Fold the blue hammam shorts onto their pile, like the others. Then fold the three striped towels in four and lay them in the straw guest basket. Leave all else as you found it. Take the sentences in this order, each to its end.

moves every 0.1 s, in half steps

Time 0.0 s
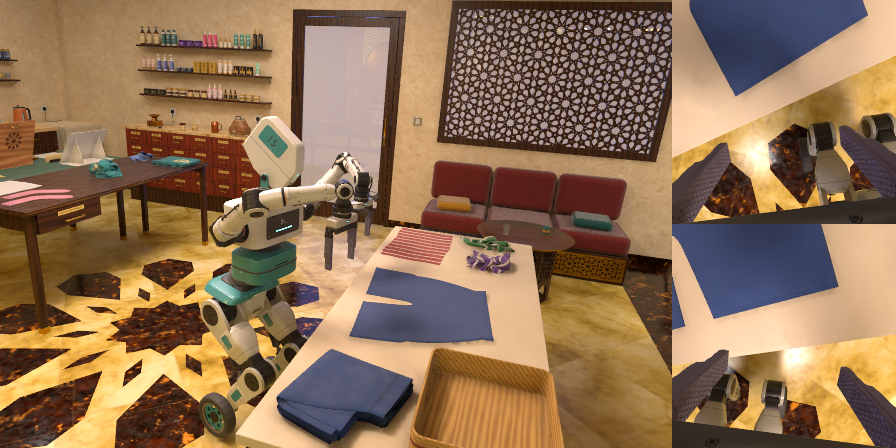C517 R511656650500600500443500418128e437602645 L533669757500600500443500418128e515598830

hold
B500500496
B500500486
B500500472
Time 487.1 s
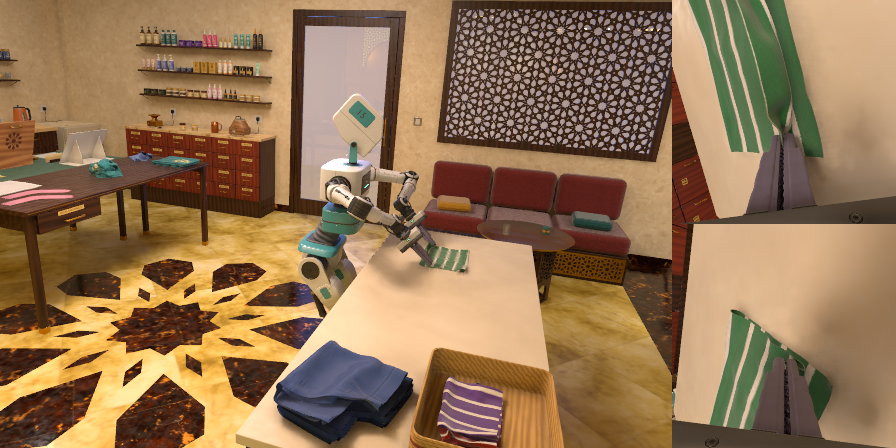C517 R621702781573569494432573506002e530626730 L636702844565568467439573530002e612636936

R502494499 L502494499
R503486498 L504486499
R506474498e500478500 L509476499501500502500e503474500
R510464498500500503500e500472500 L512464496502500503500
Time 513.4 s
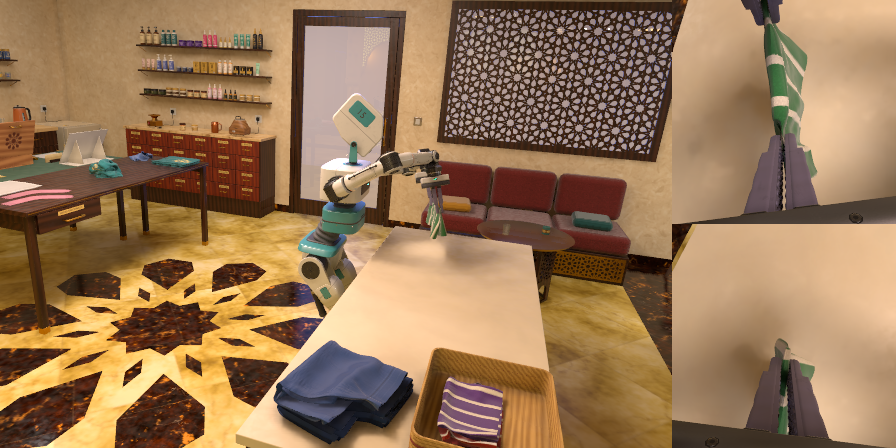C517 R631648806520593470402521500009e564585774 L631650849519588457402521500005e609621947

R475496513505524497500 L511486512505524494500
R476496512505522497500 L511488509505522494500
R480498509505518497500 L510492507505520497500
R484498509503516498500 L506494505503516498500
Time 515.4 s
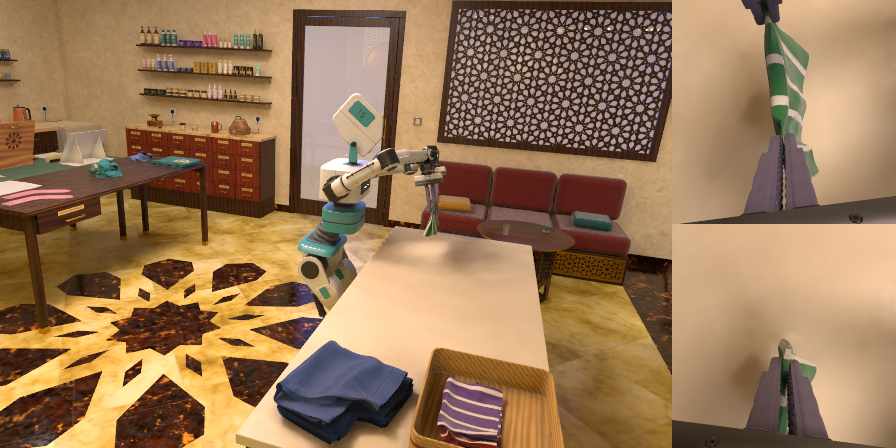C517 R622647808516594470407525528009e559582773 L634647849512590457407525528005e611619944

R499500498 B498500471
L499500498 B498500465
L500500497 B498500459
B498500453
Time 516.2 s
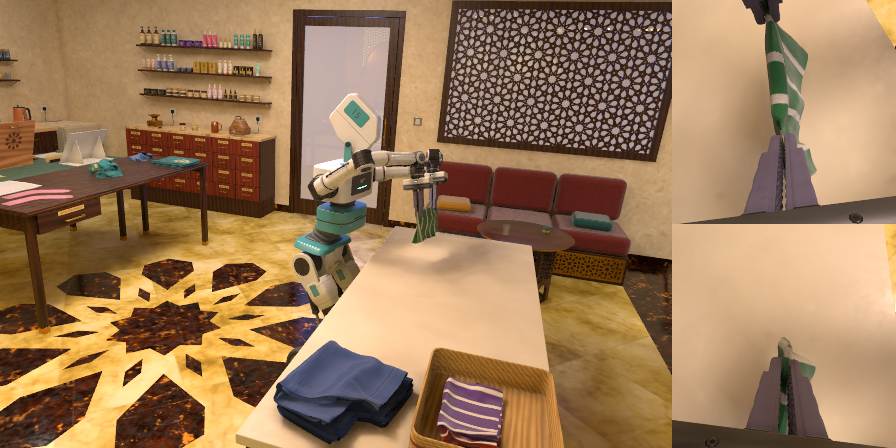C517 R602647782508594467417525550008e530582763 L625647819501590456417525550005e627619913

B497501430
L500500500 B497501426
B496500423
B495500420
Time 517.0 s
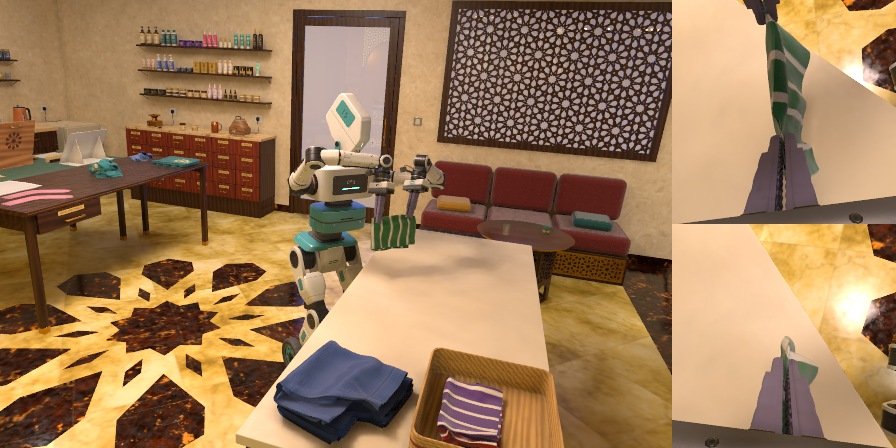C517 R547647749491594467452525584004e478582766 L585647770479590461452526584005e633620855

B495500416
R500500500498502501500 B496500417
B496500418
L500500500 B496500419
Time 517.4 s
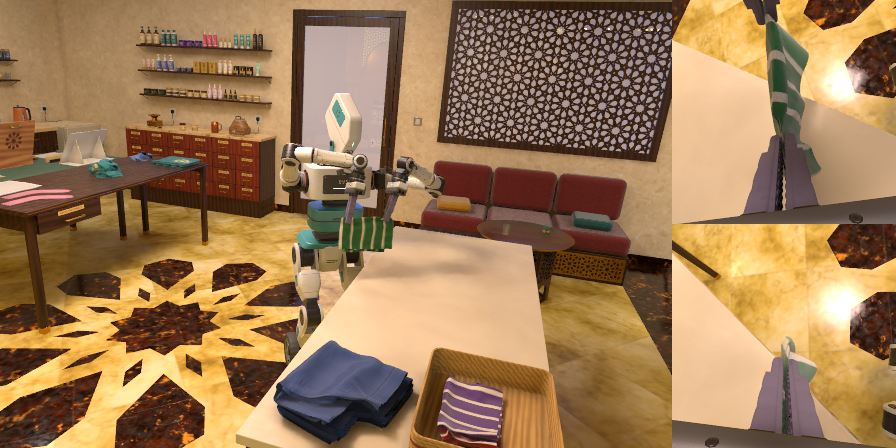C517 R515647743483594470475526593004e453582778 L557647755470590467475526593005e625620825

B496500421
B496501425
B496501428
R501498502500500500500 B496500431
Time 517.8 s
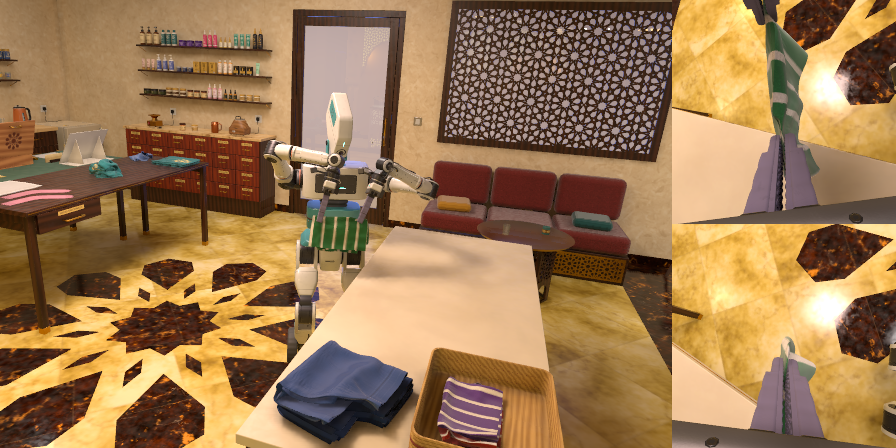C517 R489647745477594474495526597004e433582794 L532647748464590474495526596005e611620799

B497500435
R500500500 B497500440
L503500500 B497500445
B497500450
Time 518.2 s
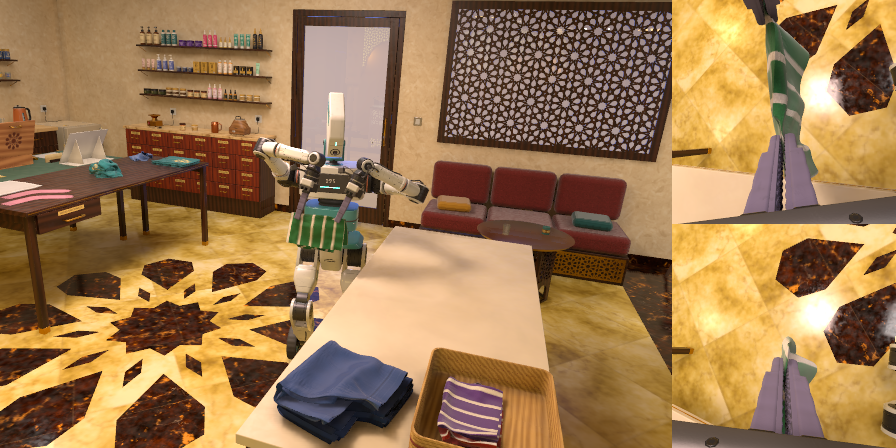C517 R462647753472594479515526595004e420582810 L505647746459590482515526595005e596620782

L501500502500500500500 B498500455
B498500461
L502500499 B498500468
B499500474
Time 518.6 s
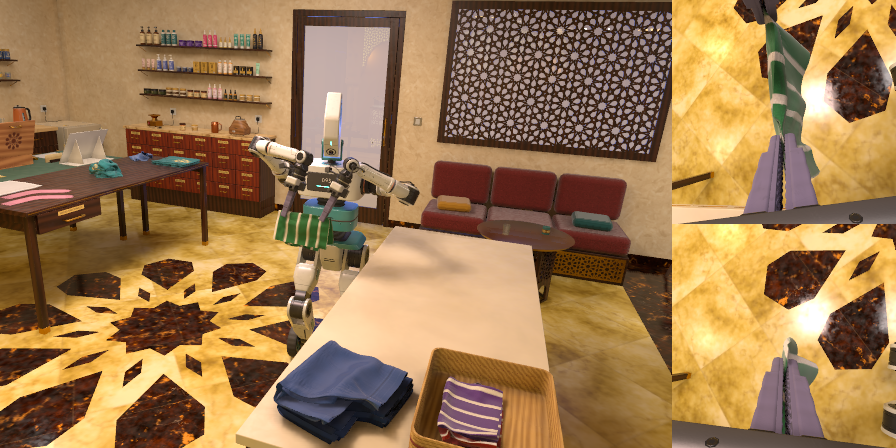C517 R449647759470594482526526593004e413582821 L491647748458590487526526593005e584620773

R503500500 B499500480
R502500499 B499500486
R502500499 L503500500
B501500499
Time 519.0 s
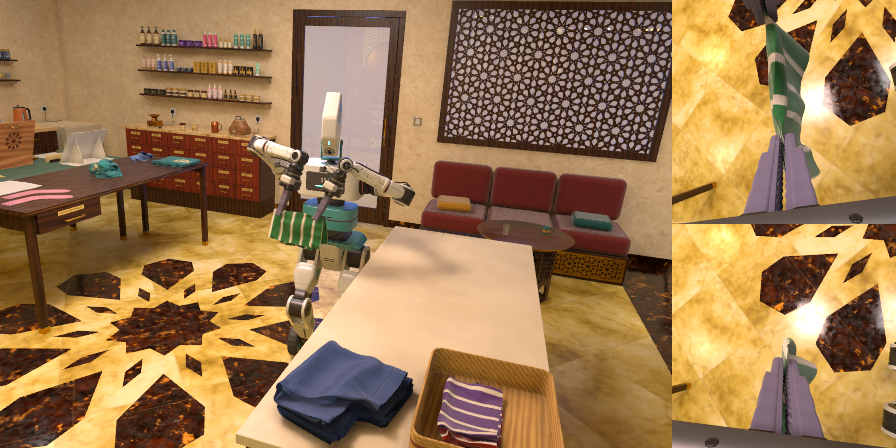C517 R443647763469594484531526592004e411582826 L485647749457590489531526592005e580620769

L502500499 B505500500
B509500500
B513500500
B517500500
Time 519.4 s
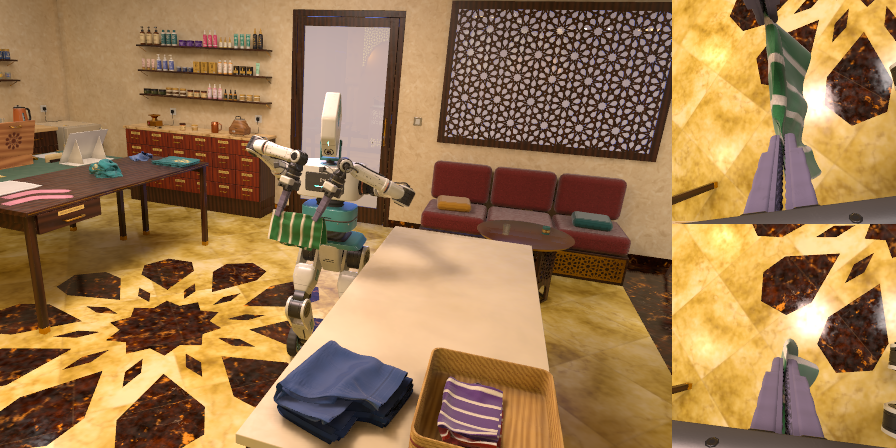C517 R443647759469594484531526592004e410582822 L484647745457589489531526592005e579620766

B521500500
B526500500
B530500500
B533500500
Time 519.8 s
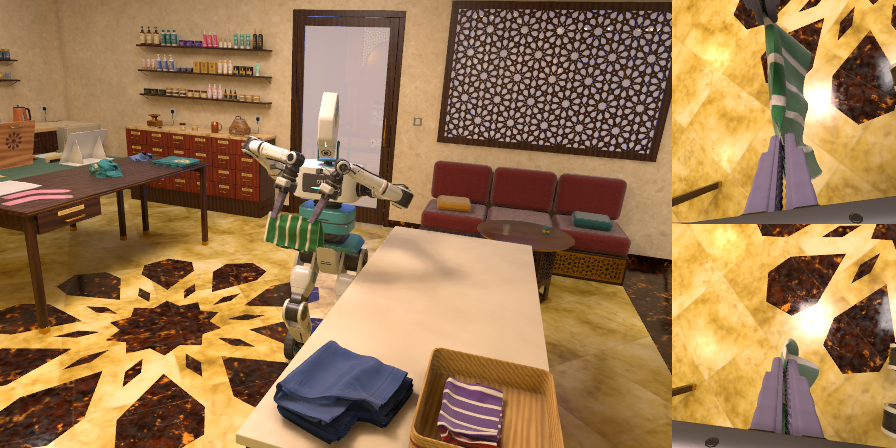C517 R439647749469594484531526592004e406582812 L480647735457589489531526592005e576620756

B537500500
B541500500
B545500500
B548500500
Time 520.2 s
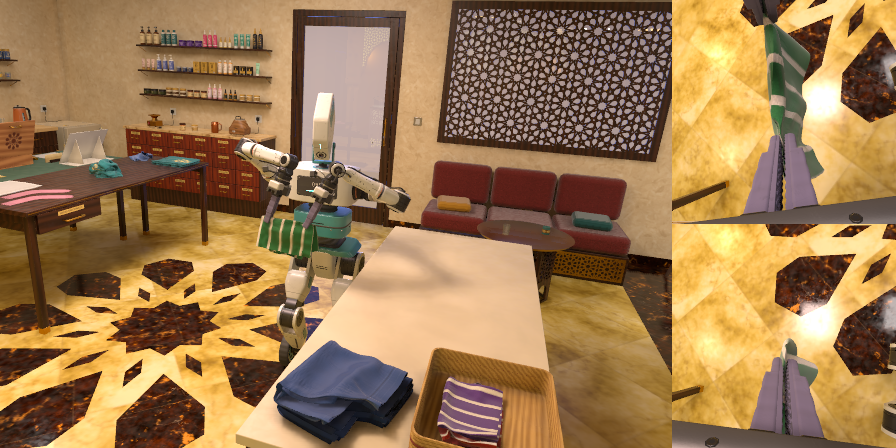C517 R434647732469594484531526592004e401582795 L475647718457589489531526592005e570620739

B551500500
B554500500
B557500501
B559501501
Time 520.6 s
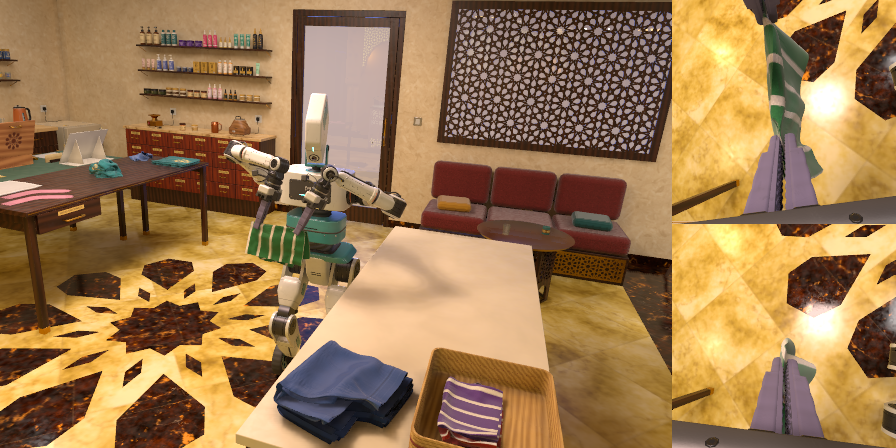C517 R426647710469594484531526592004e394582773 L468647696457589489531526592005e563620717

B562500500
B564500500
B567500500
B569500500
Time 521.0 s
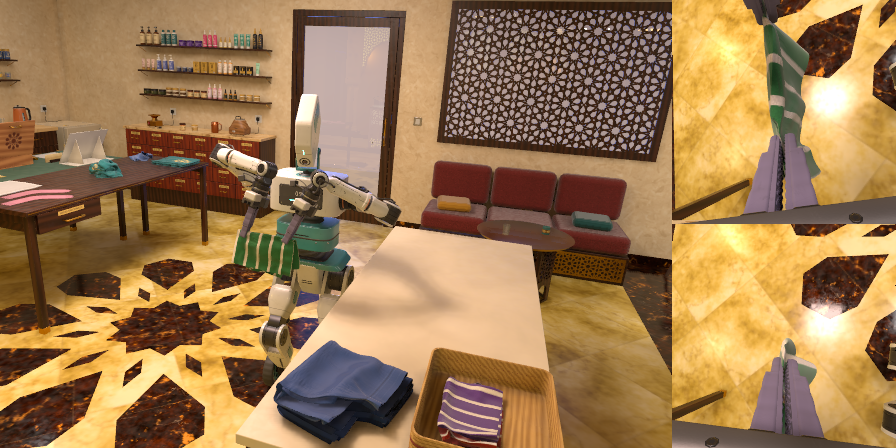C517 R419647686469594484531526592004e385582746 L460647673457590489530526592005e554620690

R500500500500498500500 B570500500
B571500500
B573500501
B574500501
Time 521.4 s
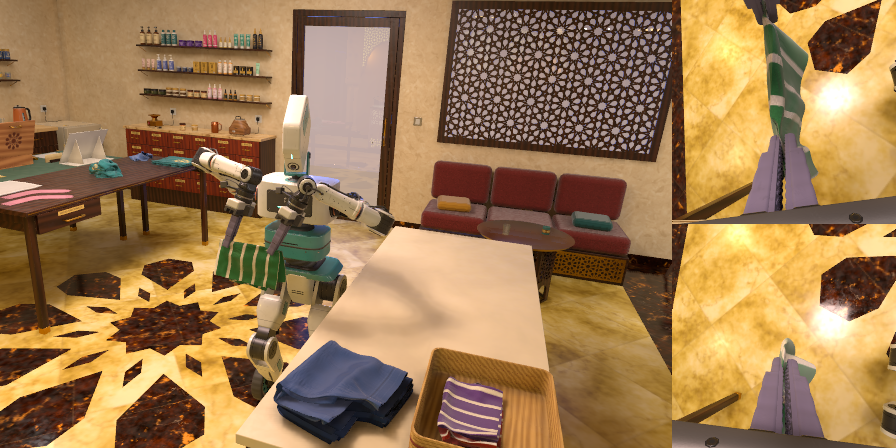C517 R409647657469594484530526592004e375582716 L450647644457589489530526592005e544620661

B575500500
R500500500 B575500500
B575500500
B575500500
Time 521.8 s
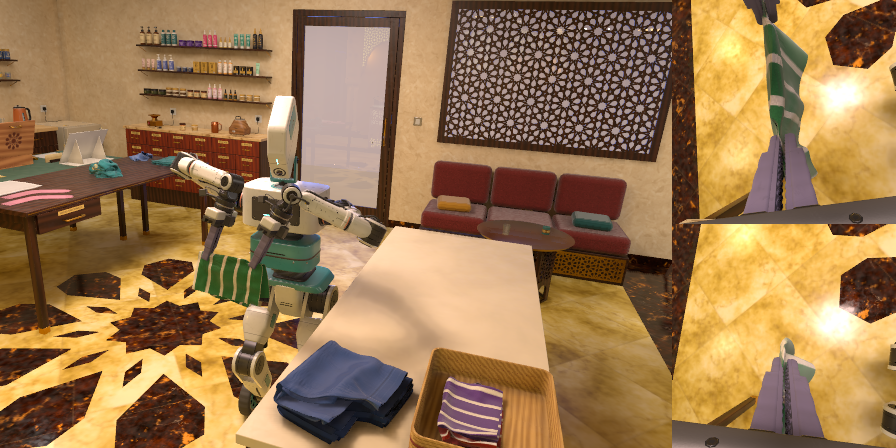C517 R399647626469594484530526592004e365582685 L440647612457590489530526592005e534620629

B575500500
B574500501
B573500501
B573500500
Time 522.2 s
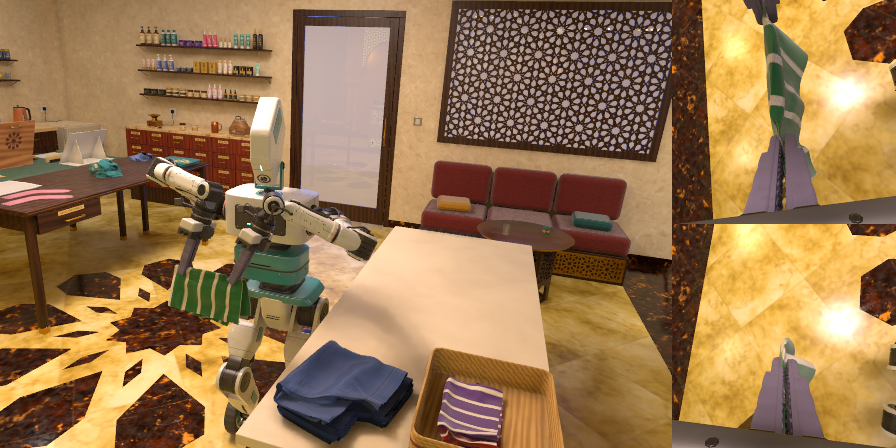C517 R388647591469594484529526592004e355582654 L429647577457590489530526592005e524620599

B572500500
B570500500
B568500500
B566500500
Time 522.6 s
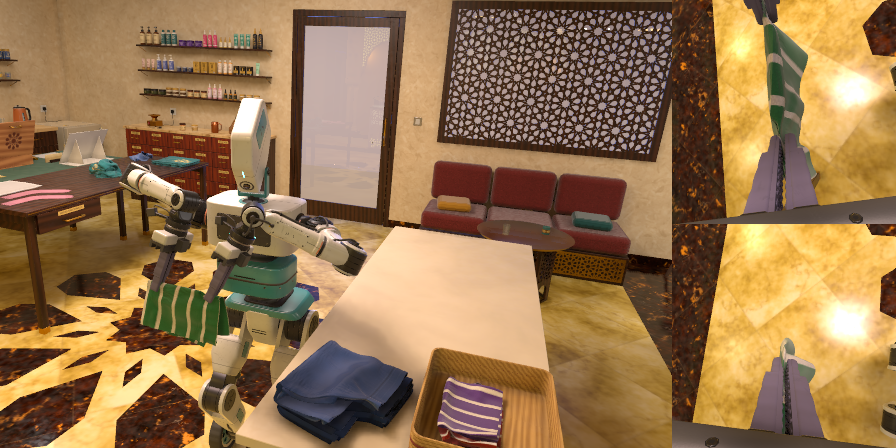C517 R378647561469594484529526592004e345582624 L419647548457590489530526592005e515620569

B564500500
B562500501
B560500501
B557500500
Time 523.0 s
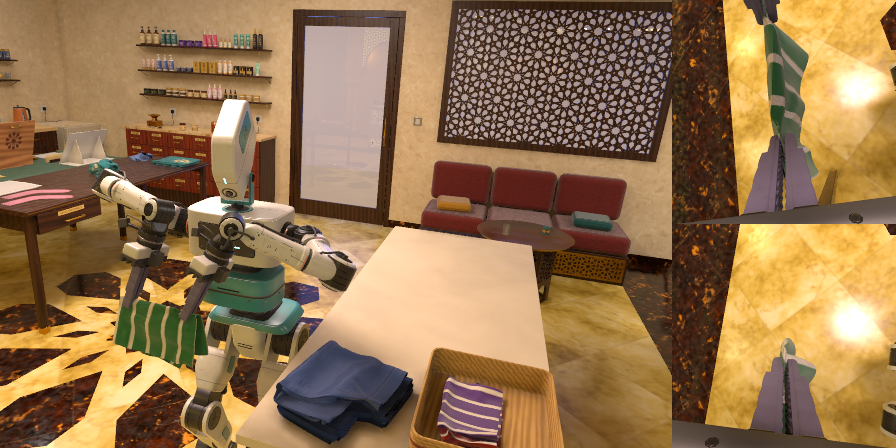C517 R370647535469594484529526592004e337582598 L411647522457590489530526592005e506620543

B553500500
B550500500
B547500500
B544500500
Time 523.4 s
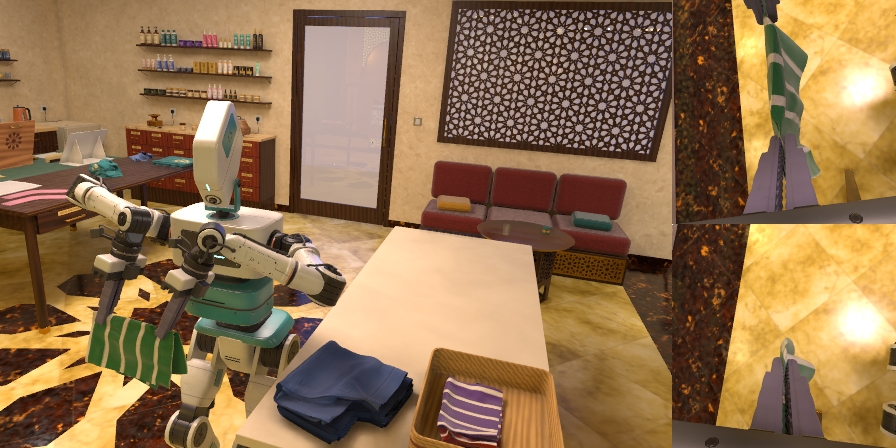C517 R363647514469594484529526592004e330582577 L404647500457590489530526592005e499620522

B541500500
B537500500
B533500500
B529500500
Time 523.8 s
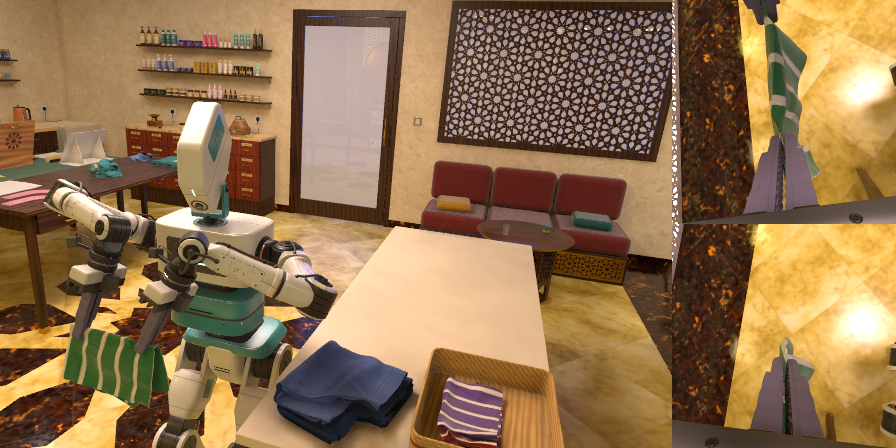C517 R358647499469594484529526592004e324582561 L400647486457590489530526592005e494620506

B525500500
B520500500
B516500500
B512500500
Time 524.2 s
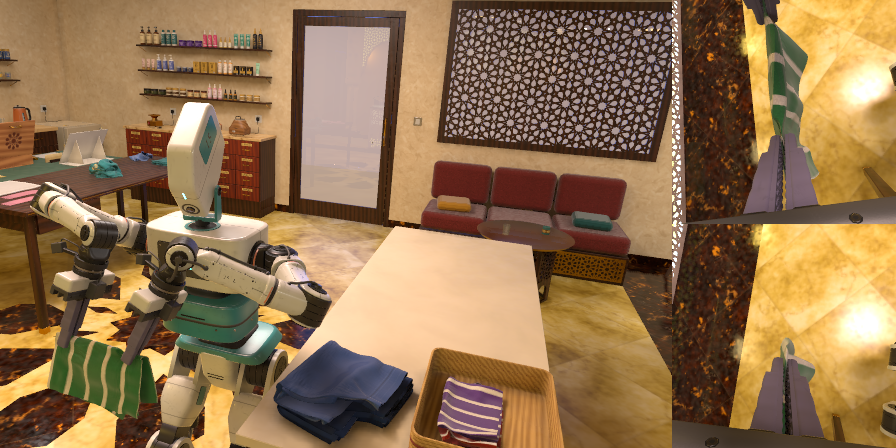C517 R355647489469594484529526592004e322582552 L396647476457590489530526592005e491620497

B508500500
B504500500
hold
hold
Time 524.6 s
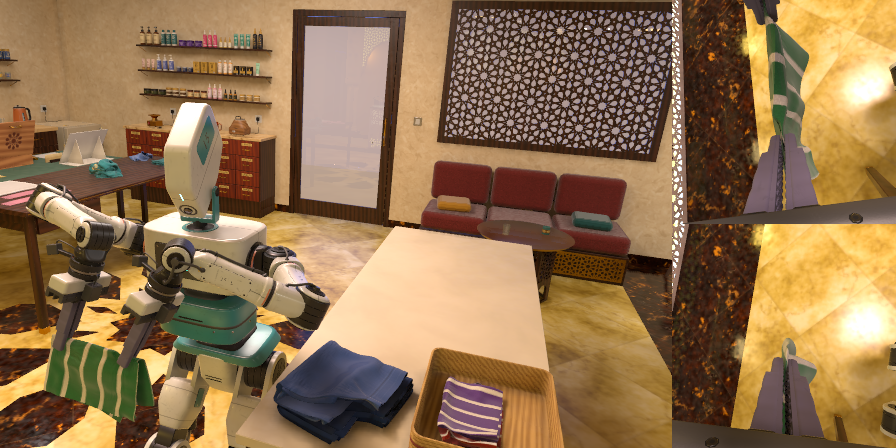C517 R354647487469594484529526592004e321582550 L396647474457589489530526592005e491620495

hold
hold
hold
hold
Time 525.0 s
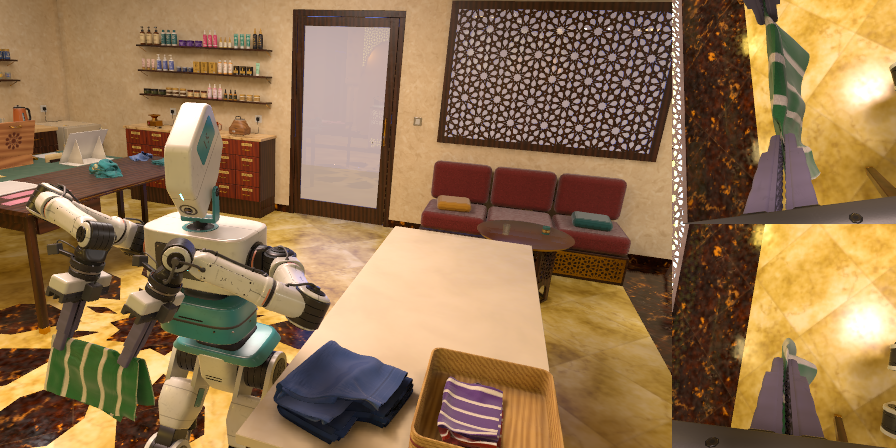C517 R354647487469594484529526592004e321582550 L396647474457589489530526592005e491620495

hold
hold
hold
hold
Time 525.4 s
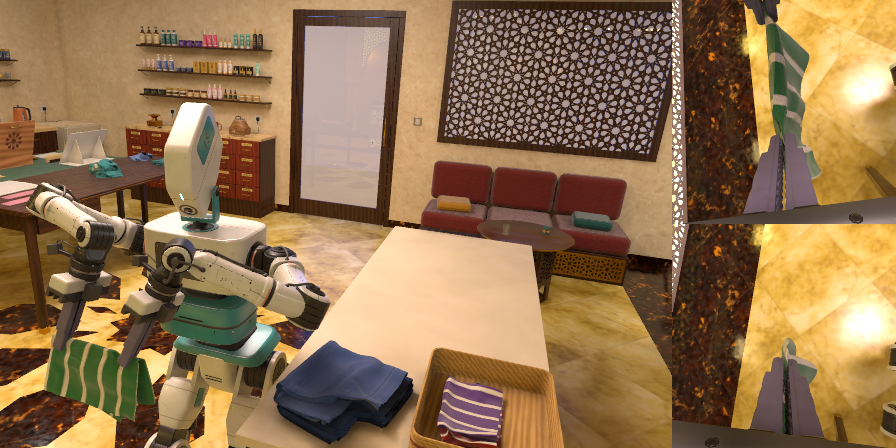C517 R354647487469594484529526592004e321582550 L396647474457589489530526592005e491620495

hold
hold
hold
hold
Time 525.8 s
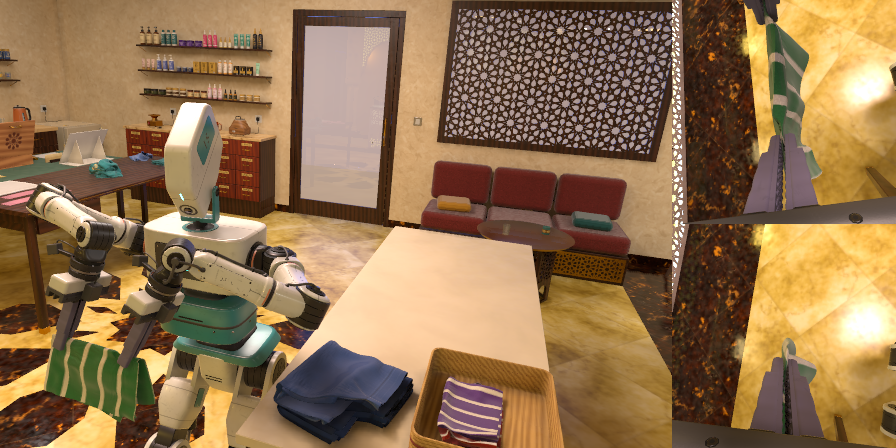C517 R354647487469594484529526592004e321582550 L396647474457589489530526592005e491620495

B500500501
B500500504
B501500511
B502500518
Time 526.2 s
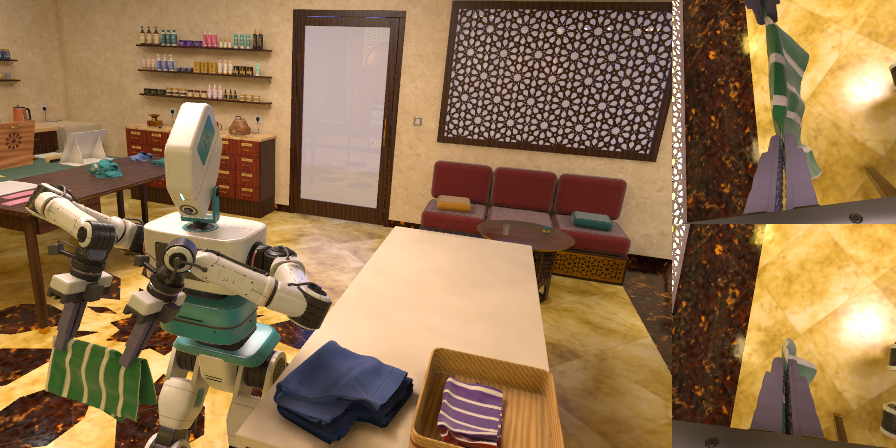C517 R356647486470594483528526593004e322582549 L397647473457590488529526592005e492620496

B502500525
R502500499 B502500531
L503500500 B503500537
B504500544
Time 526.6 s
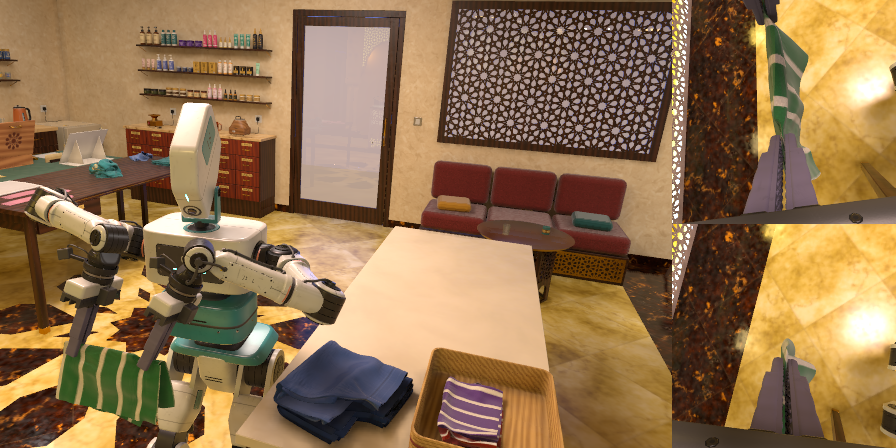C517 R366647480471594480519526595004e326582539 L409647471458589484520526594005e501620503

B504500550
B505500555
B505501560
R502500499 B505501564
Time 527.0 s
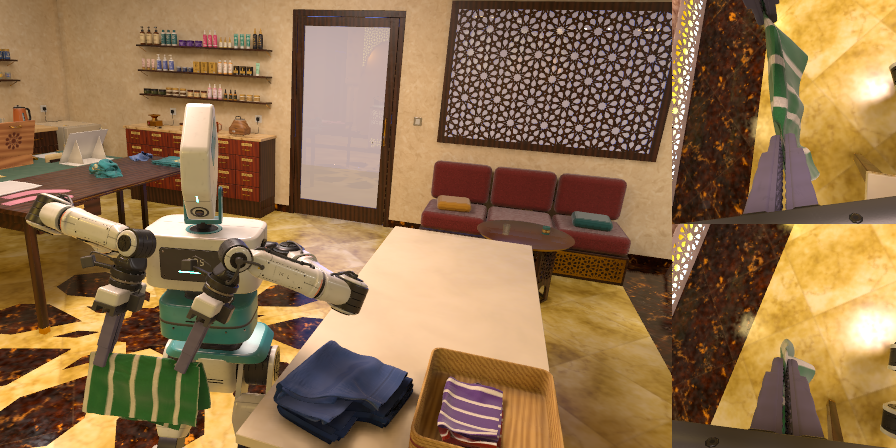C517 R386647472475594476504526597004e337582524 L430647470461589478504526596005e515620517

L503500500 B506500568
B506500572
L500500500500498500500 B506500576
B507501579
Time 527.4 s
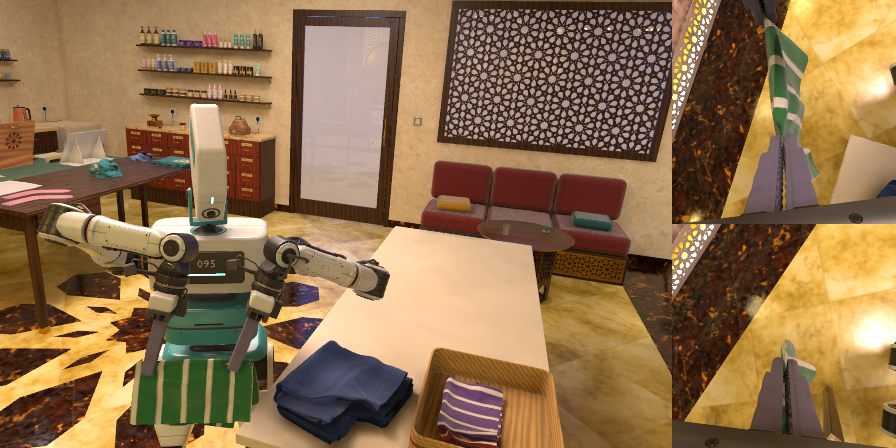C517 R414647467480594471483525595004e355582507 L457647475467589470483526595005e531620539

B507501581
B507501582
B507500583
B507500584
